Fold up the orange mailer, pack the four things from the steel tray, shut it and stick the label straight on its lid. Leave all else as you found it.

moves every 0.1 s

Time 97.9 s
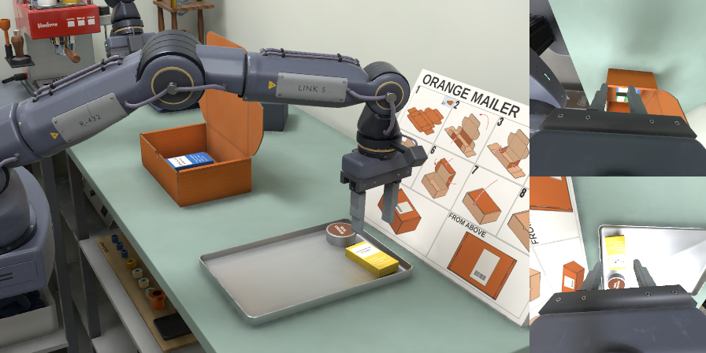C524 R543638504499600500418499443057e466569496 L429621630519591462589500545035e352531631

hold
hold
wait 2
R499498500
hold
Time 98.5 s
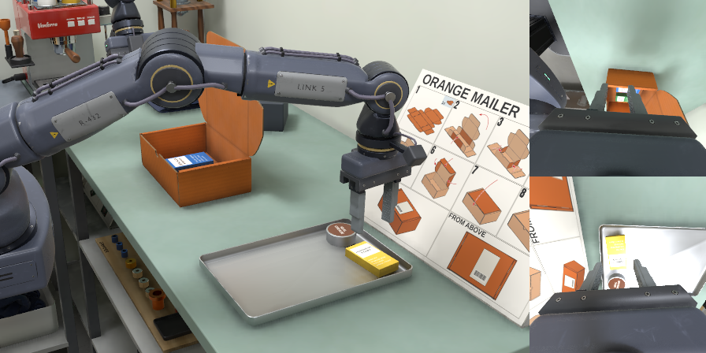C524 R543637505500600500418500443057e465569496 L429621630519591462589500545035e352531631

hold
hold
R494514506
R490529511
R492530508
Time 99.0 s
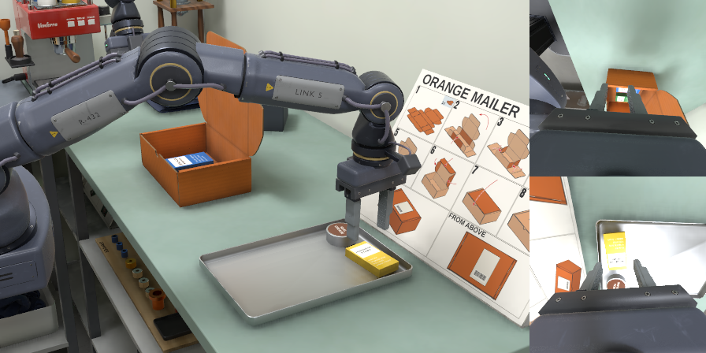C524 R541644507500600500418500443057e465568497 L429621630519591462589500545035e352531631

R497523502
R499520500
R499518500
R499510500
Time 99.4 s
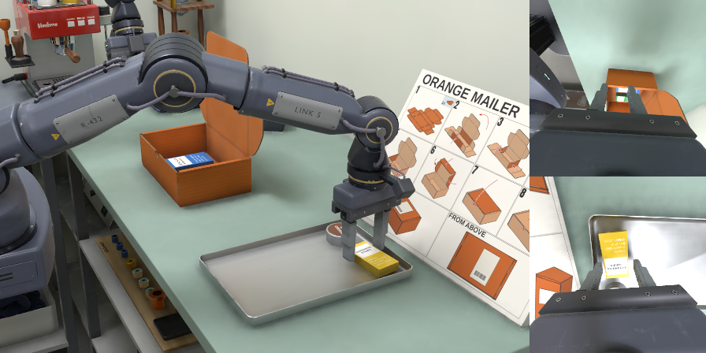C524 R540653508500600500418500443057e466571497 L430621630519591462589500545035e352531631

hold
hold
R499499500500500500497
hold
hold
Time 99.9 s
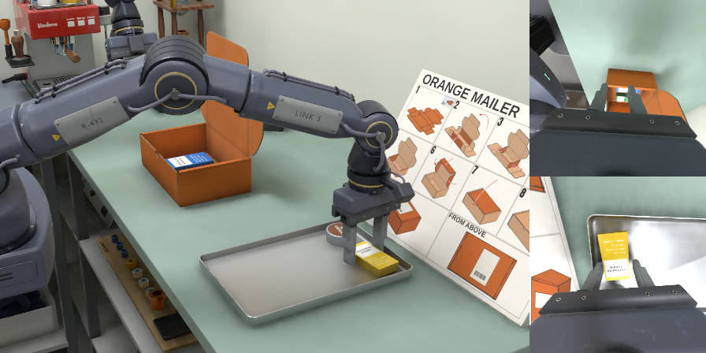C524 R540654508500600500418500443054e466571497 L429621630519591462589500545035e352531631

R499499499500500499497
hold
R499499500500500500497
R499499500
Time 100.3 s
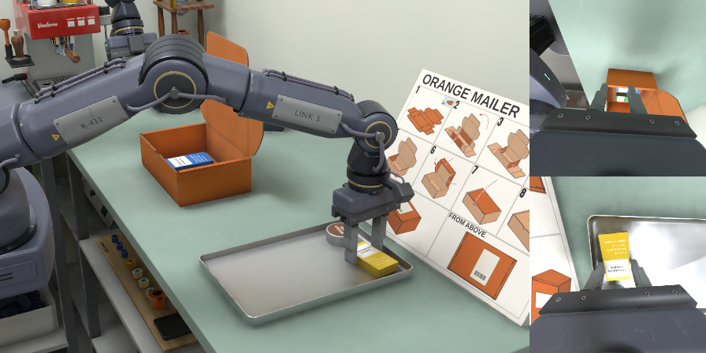C524 R540654508500600500418500443048e466571497 L429621630519591462589500545035e352531631

R498499500500500500497
hold
R499499500500500500497
hold
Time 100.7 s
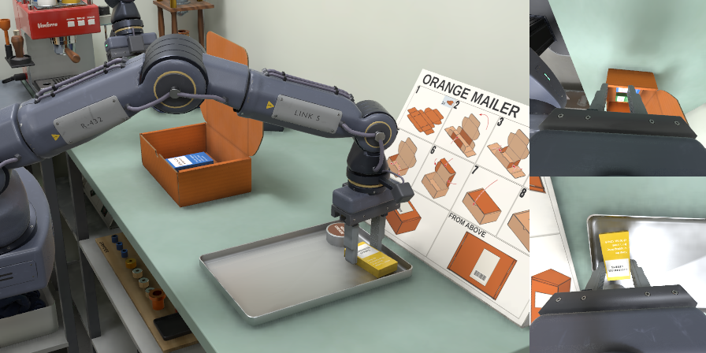C524 R540654508500600500418500443044e466571497 L429621630519591462589500545035e352531631

R499499500500500500497
R499496500
R499481500
R497464500
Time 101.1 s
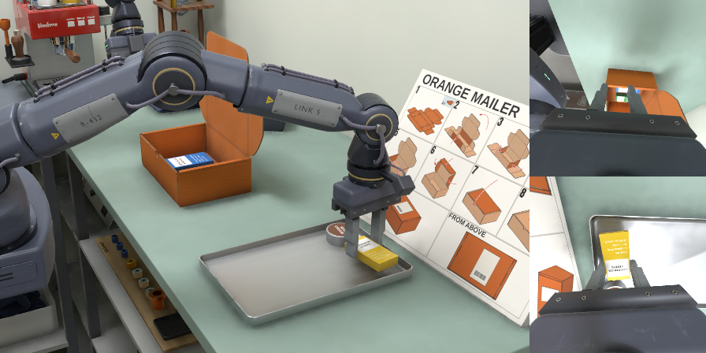C524 R540649508500600500418500443044e466570497 L430621630519591462589500545035e352531631

R489451504
R480447508500502500500e480463503
R468458513500512500500
R458475517500522500500
